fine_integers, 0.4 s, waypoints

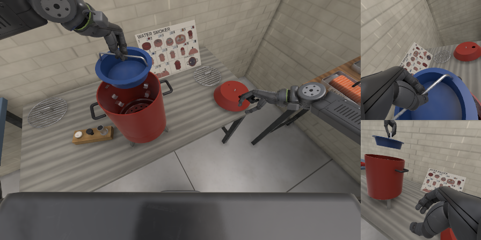R 465 -258 280, -17 55 -82, 80 57 21, 25, tips 13 20 104, 20 58 106, 6 58 105, -9 34 56, -18 33 50. L 516 177 475, -10 -11 -99, -97 24 7, 0, tips 13 -35 104, 17 -43 105, 3 -41 104, -10 -39 102, -24 -44 91. Base. Head 0 59. Camera 122 0 756, 51 0 -86, 0 -100 0
46477,-25840,28021,-11480,-24001,-6103,2518,1294,2031,10446,1993,5783,10561,553,5836,10531,-867,3400,5555,-1816,3254,5008,51617,17653,47521,18457,-23576,430,0,1312,-3502,10375,1704,-4350,10541,330,-4128,10369,-1028,-3875,10155,-2351,-4440,9079,0,0,0,15,10304

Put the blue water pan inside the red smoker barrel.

46430,-25692,28085,-11490,-24021,-6081,2543,1305,2008,10448,1991,5789,10559,551,5861,10529,-869,3403,5553,-1794,3253,5019,51570,17827,47599,18454,-23573,459,0,1423,-4596,9972,1638,-3444,10179,346,-4143,10284,-969,-3787,10109,-2294,-4348,9108,1478,-3657,759,-13,10311
